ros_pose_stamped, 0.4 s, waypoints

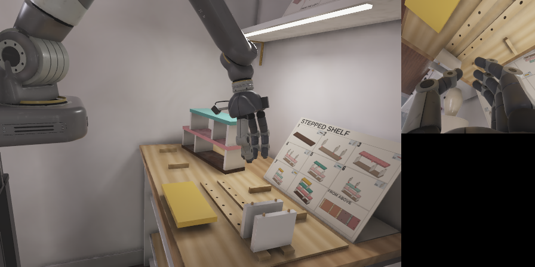R 577 -217 205, 10 -25 -96, 85 53 -4, 23, tips 0 -24 176, 30 22 178, 0 22 178, -30 22 178. Base. Camera 122 -715 419, 48 84 -25, 88 -48 6
pose: {position: {x: 0.5773, y: -0.2172, z: 0.2054}, orientation: {x: 0.477, y: 0.868, z: -0.084, w: 0.106}}
gripper: {position: 0.0226}
thumb: {thumb_x: 0.0000, thumb_y: -0.0240, thumb_z: 0.1758}
index: {index_x: 0.0303, index_y: 0.0220, index_z: 0.1781}
middle: {middle_x: 0.0000, middle_y: 0.0219, middle_z: 0.1781}
ring: {ring_x: -0.0303, ring_y: 0.0223, ring_z: 0.1778}
base: {forward: 0.0000, left: 0.0000, turn_left: 0.000}

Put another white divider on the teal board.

pose: {position: {x: 0.5522, y: -0.2868, z: 0.1880}, orientation: {x: 0.206, y: 0.965, z: -0.065, w: 0.147}}
gripper: {position: 0.0223}
thumb: {thumb_x: 0.0000, thumb_y: -0.0235, thumb_z: 0.1753}
index: {index_x: 0.0303, index_y: 0.0222, index_z: 0.1781}
middle: {middle_x: 0.0000, middle_y: 0.0220, middle_z: 0.1780}
ring: {ring_x: -0.0303, ring_y: 0.0224, ring_z: 0.1778}
base: {forward: -0.0001, left: 0.0000, turn_left: 0.000}
